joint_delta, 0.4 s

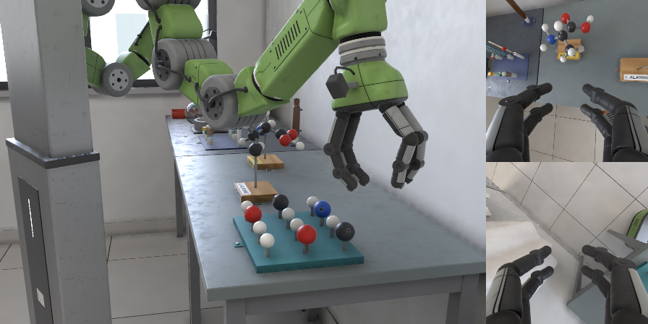R joints 92 19 40 73 72 -162 -121, 64 -728 265, -1 -24 -97, -20 95 -24, 46, tips 18 -31 147, 18 31 146, -18 30 146, -18 -30 146. L joints 3 -36 84 91 61 -149 119, 467 214 310, 44 2 -90, -44 -87 -24, 46, tips 18 31 147, 18 -31 147, -18 -31 147, -18 31 147. Torso joints 761. Base. Camera -464 -1068 444, 63 73 -26, 76 -65 0

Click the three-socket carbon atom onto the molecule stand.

R500496509494495506495500t500500500i500501500m500501500r500499500 L359459378630452584215501t500500500i500500500m500500500r500500500 B500500500
